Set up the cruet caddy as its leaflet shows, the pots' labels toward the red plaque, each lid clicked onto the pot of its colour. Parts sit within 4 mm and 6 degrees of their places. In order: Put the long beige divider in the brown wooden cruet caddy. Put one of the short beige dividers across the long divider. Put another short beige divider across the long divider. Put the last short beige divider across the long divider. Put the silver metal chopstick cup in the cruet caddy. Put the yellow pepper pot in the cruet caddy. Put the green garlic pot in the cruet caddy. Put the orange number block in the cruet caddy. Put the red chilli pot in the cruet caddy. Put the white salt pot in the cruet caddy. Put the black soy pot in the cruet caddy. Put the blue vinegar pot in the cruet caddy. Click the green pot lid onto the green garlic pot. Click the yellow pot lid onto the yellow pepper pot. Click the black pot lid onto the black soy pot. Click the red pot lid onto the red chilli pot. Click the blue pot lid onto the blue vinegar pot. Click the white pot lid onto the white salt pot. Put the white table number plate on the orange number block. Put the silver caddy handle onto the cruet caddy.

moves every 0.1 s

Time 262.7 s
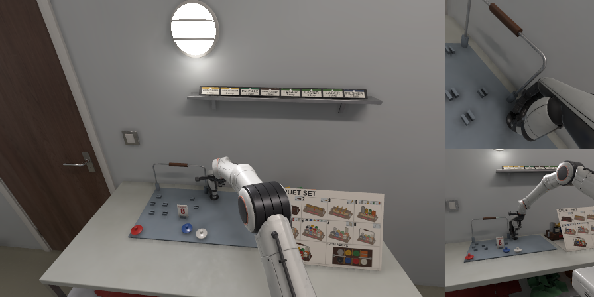C529 R488681451500600500479500598013t521550677i534583678m509584678r486557594l470556584e523578326

Rt500505500i500496500m500496500
Rt500505500i500496500m500496500
Rt500500499i500495500m500499500
Rt500499499i500495500m500501500
Ri500495500
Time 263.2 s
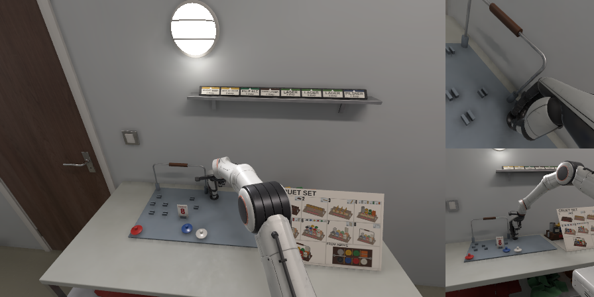C529 R488681451500600500479500598008t521551676i534577678m509582678r486557594l470556584e523578326

Rt500501500i500499500m500499500
Rt500506499i499499499m500497499r500500499l500500499
Rt501510497i499498498m500495498r500500496l500500496
Rt501508498l501500496
Rt501508498i499497499m499495498r500500496l501501496
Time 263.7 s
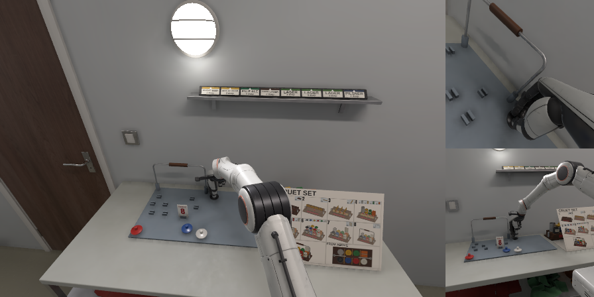C529 R488681451500600500479500598004t522553676i533576677m509582678r486557590l470556581e523578326

Rt500507498r500500496l501501496
Rt500508498i499496499r500500496
Rm500495498r500501496l500501497
Rr500501496l500501497
hold
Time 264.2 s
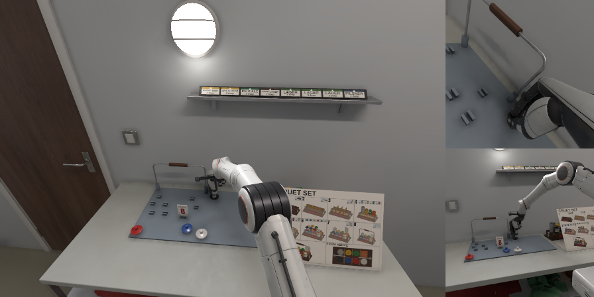C529 R488681451500600500479500598004t521553676i533575677m509581678r486558584l470558575e523578326

R501497499m500494498r499501496l500501497
R501494499
R501490499
R501488499r500502498l500501499
R501490499
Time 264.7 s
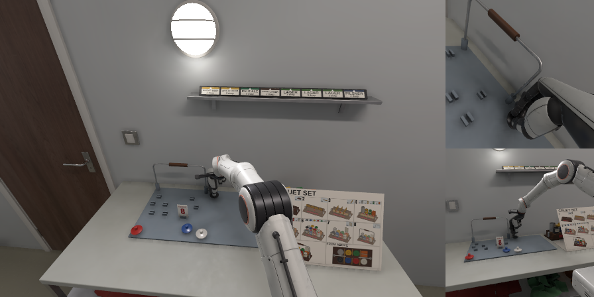C529 R488677451500600500479500598004t521553676i533575677m509581678r486559580l469559573e524577325

Rt500509497r500502499
Rr499502499
Rt500510497i499496499m500493497
hold
R505497498500498500500t500510497
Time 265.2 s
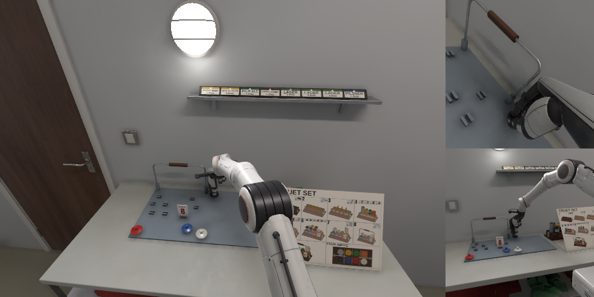C529 R488677451500600500478500598003t521553676i533575678m509581678r485561579l469560572e524577325

R512494495500495500500t500511497
R522490493500493500500t500512496m499492496
R529488491500490501500i499495498
R536486489499487501500
R542485486499485501500
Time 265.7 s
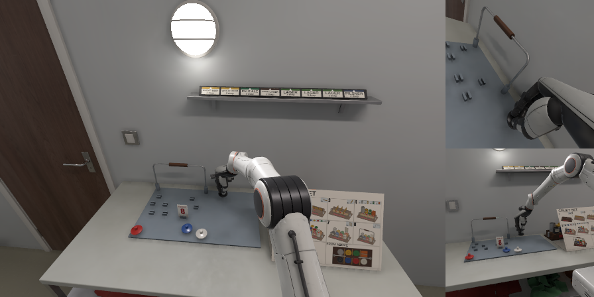C529 R502672446501600500460501592003t521554676i533574677m509581678r485561579l469560572e531571323

R546483485499484501500
R548482485499483501500
R548482486499483500500
R548483485498483500500
R547483485498483501500
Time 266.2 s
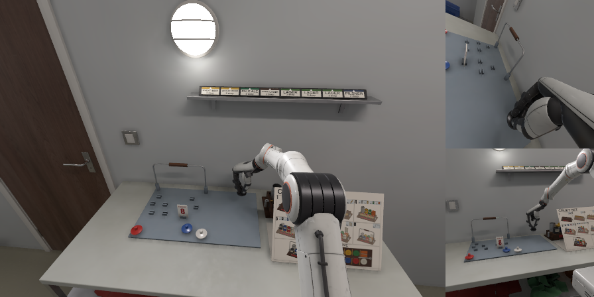C529 R528663439502600500434501575003t521554676i533574677m509581678r485561579l469560572e545566320

R549483485498483501500
R548483485498483500500
R547484485498483500500
R546484485498483500500i499497499
R546485485498483500500
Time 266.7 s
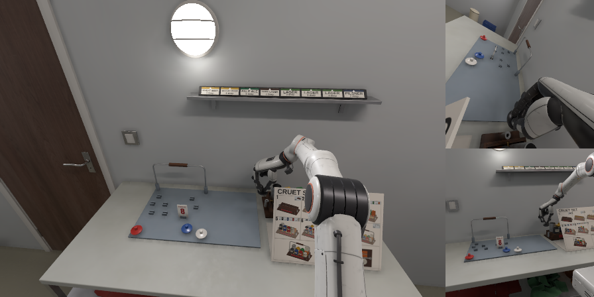C529 R553655431502600500413502550003t521554676i533575677m509581678r485561579l469560572e557569320

R542487486498485499500
R537491488498487499500
R529495490498490500500
R522499492498492500500
R514503494498495499500
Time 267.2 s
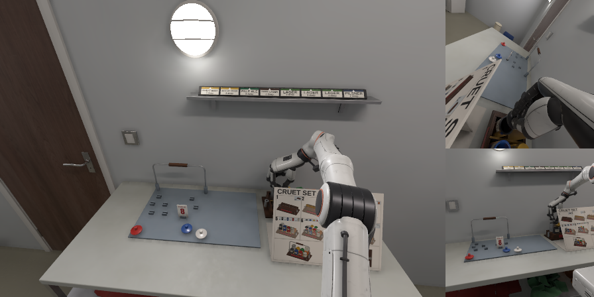C529 R569652426503600500405503531003t521554676i533575677m509581678r485561579l469560572e566577324

R505507497
R500508498
R499506499
R500504499
hold
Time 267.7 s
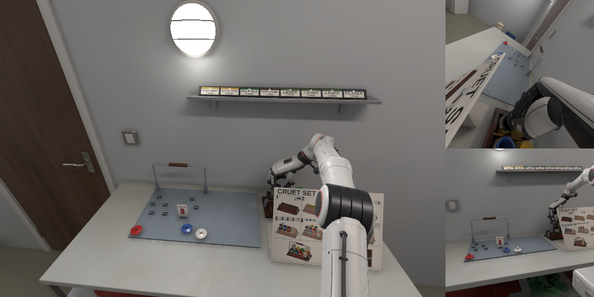C529 R570655426504600499405504530003t521554676i533575677m509581678r485561579l469560572e567579325

Rt499512496
hold
hold
hold
R501503498500500501500
R502506497501500501500
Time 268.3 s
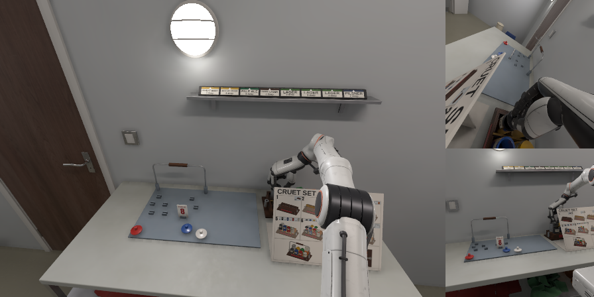C529 R570656426503600499405504530003t521554676i533575677m509581678r485561579l469560572e567580325

R502506497
R501503498
hold
R500501499
hold
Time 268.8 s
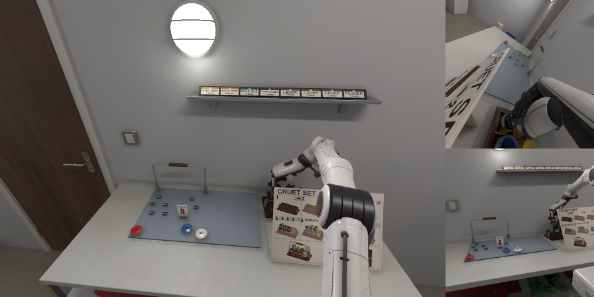C529 R571658425503600499405503530003t521554676i533575677m509581678r485561579l469560572e568579325

hold
hold
R499500498501500499500
R498501498502500499500
R498502498
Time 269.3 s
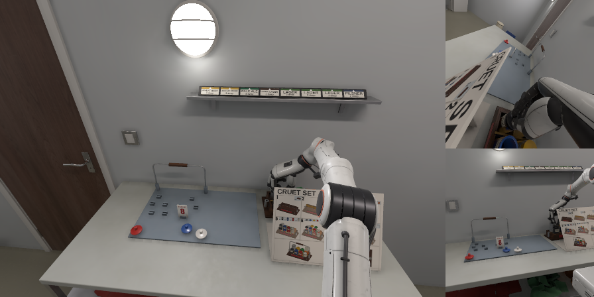C529 R571659425504600501405503530003t521554676i533575677m509581678r485561579l469560572e567578324

R500502499
R500503499
R500504499
R500506498
R500507498
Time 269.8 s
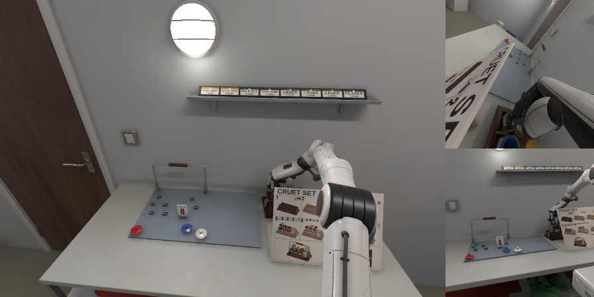C529 R571662425504600501405503530002t521554676i533574677m509581677r485561579l469560572e567578324

R500508499
R500512499
R500514499
R501515498t502513496i499496499m500493498
R501515498
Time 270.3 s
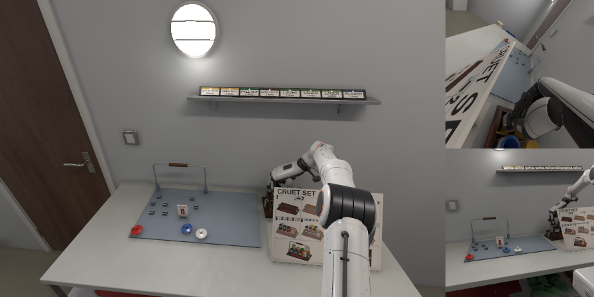C529 R571662426503600502405502531002t521553676i533573677m509580677r485561579l469560572e567579325

hold
R501515498499500499500
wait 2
R501509498500500500500
R501504498502500501500
R501499498502500502500
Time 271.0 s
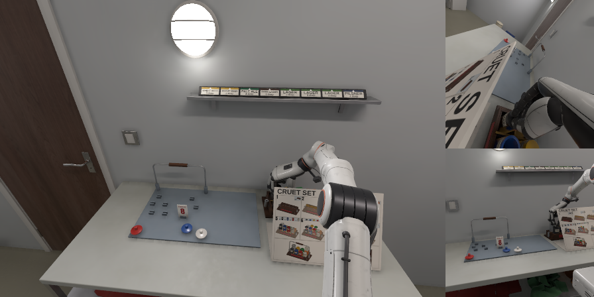C529 R571662426502600503405501531002t521553676i533573677m509580678r485561579l469560572e568577324

R501495498
R500495498
R500494498
Rt501510497i499497498m499493497
Rt500508498m499494498
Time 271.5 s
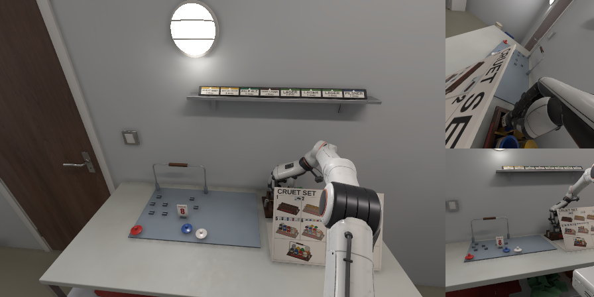C529 R571660425501600504405500531003t522554676i533574678m509581678r485561579l469560572e568576322

hold
Rm500494497
Ri500497499
hold
hold
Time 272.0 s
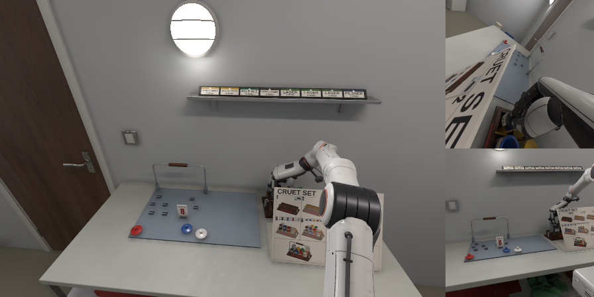C529 R571661425501600504405500531003t522554676i533574677m509581678r485561579l469560572e568576322

hold
hold
R500500499501498500500
R500501499501497500500t500509497i499497499
R500502499500498500500m500493497
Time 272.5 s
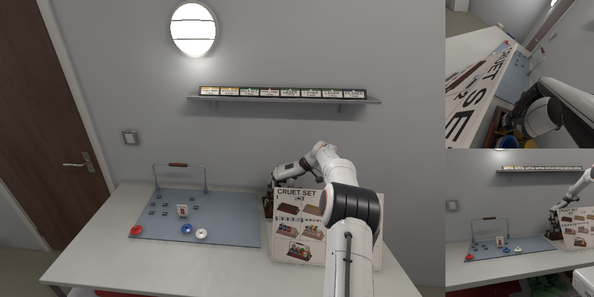C529 R571661425501600505404500529003t522554676i534574677m509581678r485561579l469560572e568577323

R500502499t500510497
hold
R500500499
hold
Rt500511497
R499500499i499496499
Rt500512496m499492496
Rt500509497i499497499m500494497
Rt500503499i500499499m500498499
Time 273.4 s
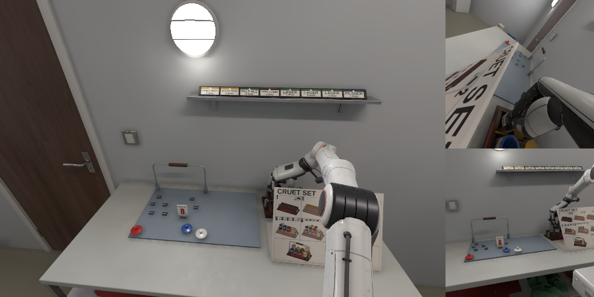C529 R571662425501600505404500528002t522554676i533574677m509581678r485561579l469560572e568578323

Rt500499500i500501500m500501500
Rt500499500i500502500m500501500
Rt500498500i500503500m500502500
Rt500498500i500503500m500503500
Rt500494500i500509500m500506500r500499502l500499502
Rt500493500i500510501l500500504
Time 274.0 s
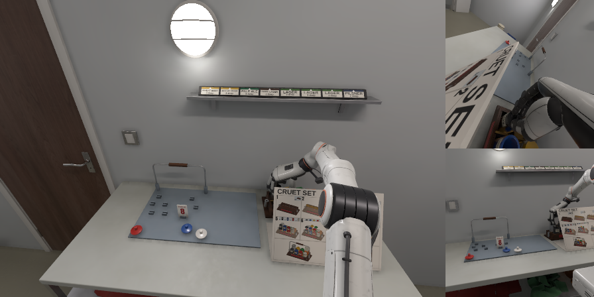C529 R571662425501600504404500528014t522548677i533581677m509587678r485560580l468559573e568578323

Rt500494500m500502500r500497508l501498505
Rt500499500r500498505l502497508
Rr501496506
Rr501498505l500500504
R500497499l500500503
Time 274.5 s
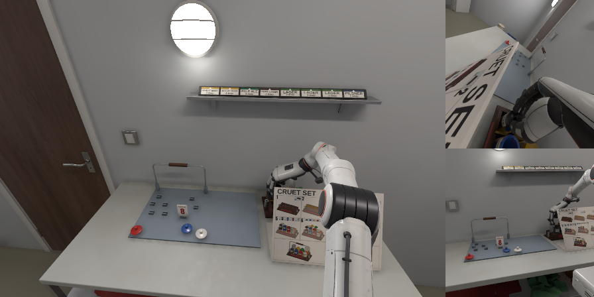C529 R571662425501600505404500528020t522545677i534586678m509588678r486556590l469557582e568578323

R500491499r500500503
R499484499i500501500r500501502
R495483498r499501502l501499501
R489485497
R479489495r500501501
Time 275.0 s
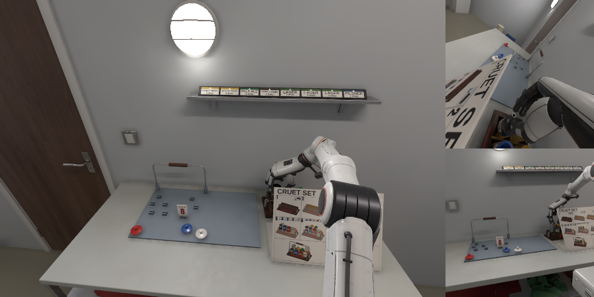C529 R567655425501600505404500528021t522545677i534587678m509587678r486557593l470556585e567575322

R469491494
R459495492
R452498491499501500500
R448501490
R448502490
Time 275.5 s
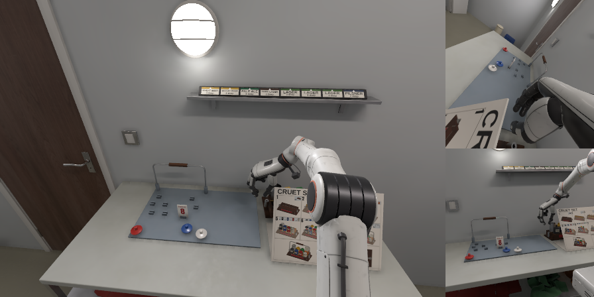C529 R543654421502600504404501529021t522546677i534587678m509587678r486557593l470555585e556564317

R448503490500500501500
R446503490500501501500
R446503489
R448503489
R448503490500501501500
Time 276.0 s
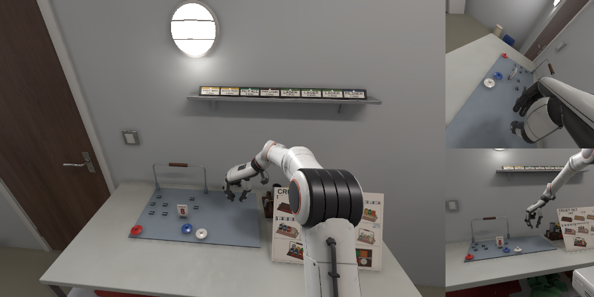C529 R514656416501600503405500530021t522546677i534587678m509587678r486557593l470555585e545558312

R448502491
R448503490
R448503490500500501500
R448503490
R448503490500501501500
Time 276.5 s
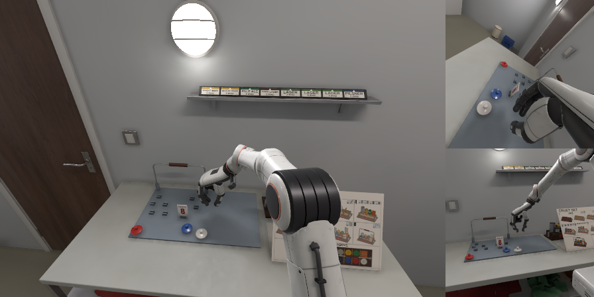C529 R485659411501600502405501531021t522546677i534587678m509587678r486557593l470555585e534557310

R449503490
R449503490
R449503490
R449503490500501501500
R448503490
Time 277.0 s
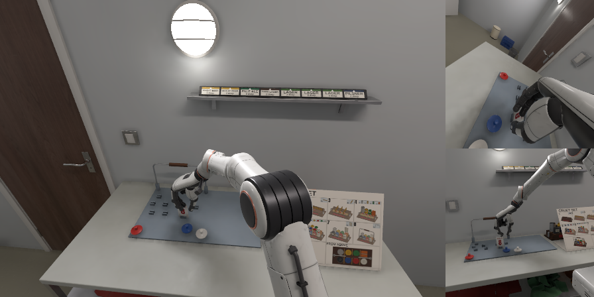C529 R456661406501600501405501533021t522546677i534587678m509587678r486557593l470555585e523558309

R448502491
R449503491501501501500
R448503490
R448503490500501501500
R448503491
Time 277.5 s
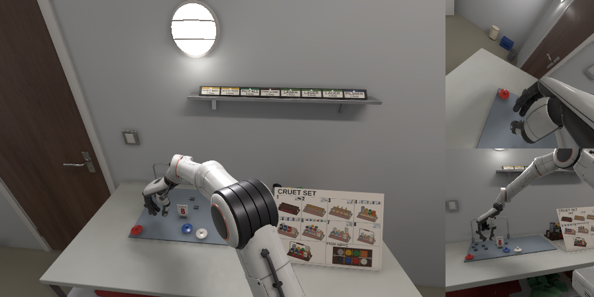C529 R427663401501600500406501534021t522546677i534587678m509587678r486557593l470555585e510564310

R449504491
R451504491
R457504492501501501500
R464505493
R473507495
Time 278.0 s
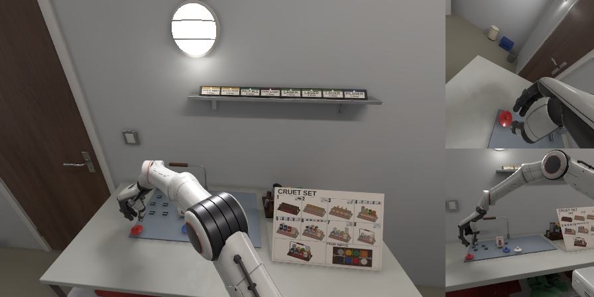C529 R403666396501600500406501535021t522546677i534587678m509587678r486557593l470555585e498574311

R482508497
R492508499
R499508499
R501506500500500501500
R501504500
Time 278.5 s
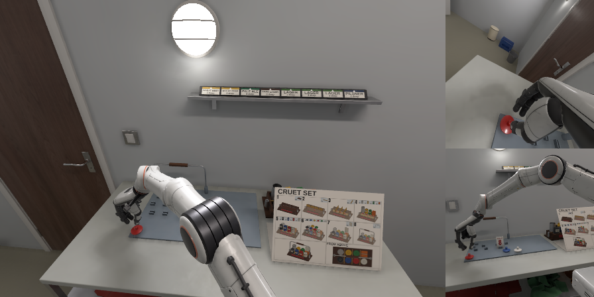C529 R399671396500600500406500535021t522546677i534587678m509587678r486557593l470555585e495578312

R501502499
R502501499
hold
R501499499
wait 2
R502510499
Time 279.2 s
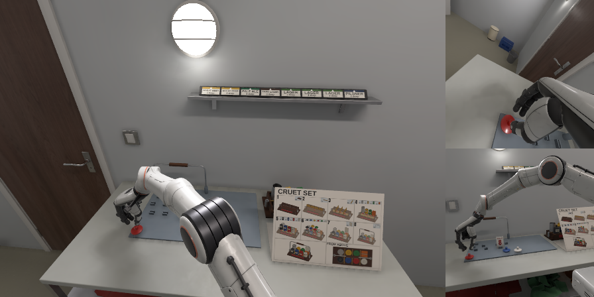C529 R399672396500600500406500535021t522546677i534587678m509587678r486557593l470555585e495579312

R503520498
R503522498
R502514499
R501506499
hold
